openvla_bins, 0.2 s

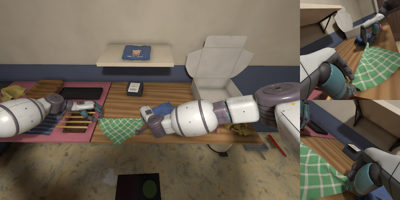R -36 120 878, -10 43 90, -26 -88 39, 0, tips 20 49 154, 30 65 155, 6 61 155. L -339 114 874, 34 69 64, -80 57 -20, 17, tips 21 -39 153, 30 -75 156, 6 -77 154. Base. Head 0 43. Camera 1505, 0 -73 -68

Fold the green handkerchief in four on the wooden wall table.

128 128 128 128 128 128 0 128 128 128 128 128 128 128 128 128 128 125 125 128 128 128 48 128 128 128 128 128 128 128 128 128 128 128 128 128 128
